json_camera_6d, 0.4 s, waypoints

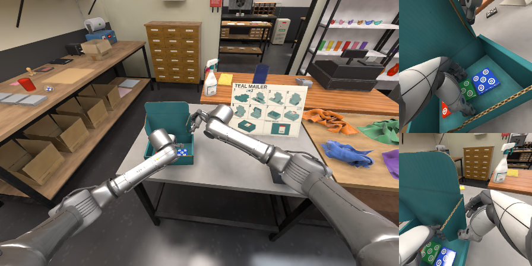R -46 -33 815, -60 58 55, -2 -69 72, 45, tips 14 21 134, 24 84 136, 6 80 136, -11 82 131. L -145 101 847, -1 73 69, 1 69 -73, 83, tips 10 0 134, 25 -98 136, 6 -100 135, -11 -101 132. Base. Head 3 42. Camera 664, 0 -74 -68
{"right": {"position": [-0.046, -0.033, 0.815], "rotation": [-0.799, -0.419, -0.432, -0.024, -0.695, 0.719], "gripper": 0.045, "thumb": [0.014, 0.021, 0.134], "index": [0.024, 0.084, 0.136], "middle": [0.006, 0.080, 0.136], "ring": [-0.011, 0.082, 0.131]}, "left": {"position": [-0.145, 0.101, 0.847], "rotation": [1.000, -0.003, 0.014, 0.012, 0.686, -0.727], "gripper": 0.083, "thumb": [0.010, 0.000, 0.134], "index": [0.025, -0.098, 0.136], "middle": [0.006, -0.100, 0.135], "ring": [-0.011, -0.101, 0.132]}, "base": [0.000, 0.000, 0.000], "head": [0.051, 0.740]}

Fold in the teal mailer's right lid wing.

{"right": {"position": [-0.069, -0.036, 0.821], "rotation": [-0.771, -0.445, -0.457, -0.024, -0.696, 0.718], "gripper": 0.036, "thumb": [0.014, 0.021, 0.134], "index": [0.024, 0.075, 0.136], "middle": [0.006, 0.071, 0.136], "ring": [-0.011, 0.073, 0.131]}, "left": {"position": [-0.145, 0.112, 0.854], "rotation": [1.000, -0.012, 0.016, 0.019, 0.694, -0.720], "gripper": 0.068, "thumb": [0.010, -0.004, 0.134], "index": [0.025, -0.099, 0.136], "middle": [0.007, -0.099, 0.135], "ring": [-0.011, -0.101, 0.131]}, "base": [0.000, 0.000, 0.000], "head": [0.051, 0.740]}
